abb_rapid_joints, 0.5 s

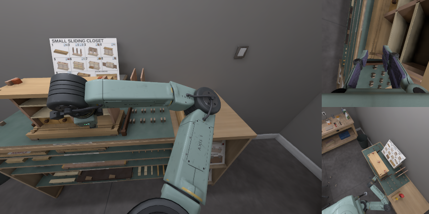R joints 32 105 -58 131 -93 92 -6, 586 259 191, 51 31 -80, 78 22 58, 38. Torso joints 616. Base. Camera 243 -5 510, 80 -4 -60, -6 -100 0
MoveAbsJ [32.2,104.7,-58.5,131.3,-92.9,91.5,-6.2], vmax, fine, tool0;
g_MoveTo 38.1;
Set_torso [616.1];
Set_base [0.0,0.0,0.0];

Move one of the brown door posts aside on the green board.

MoveAbsJ [44.5,103.0,-64.0,131.8,-97.6,90.0,-36.3], vmax, fine, tool0;
Set_torso [617.8];
Set_base [0.0,0.2,0.0];
